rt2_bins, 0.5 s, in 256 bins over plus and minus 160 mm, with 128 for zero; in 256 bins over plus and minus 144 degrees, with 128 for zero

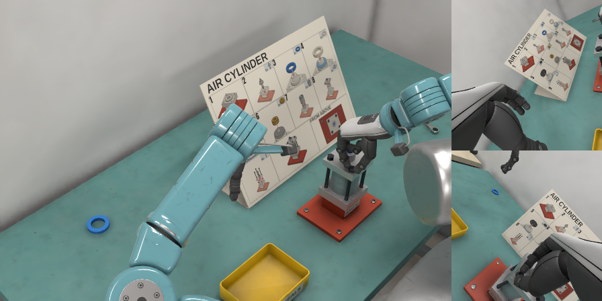R 482 -79 171, 0 -1 -100, 93 37 0, 1, tips 17 35 124, 16 58 125, 7 44 67. L 526 191 231, 0 0 -100, -96 28 0, 63, tips 15 -8 125, 21 -86 126, 4 -86 126. Base. Camera -159 618 1005, 64 -40 -66, -52 -85 0

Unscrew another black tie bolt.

0 128 127 128 128 128 176 255 127 124 129 128 130 129 128 128 128 128 128 128 128 128 128 86 128 128 128 128 128 128 128 128 128 128 128 128
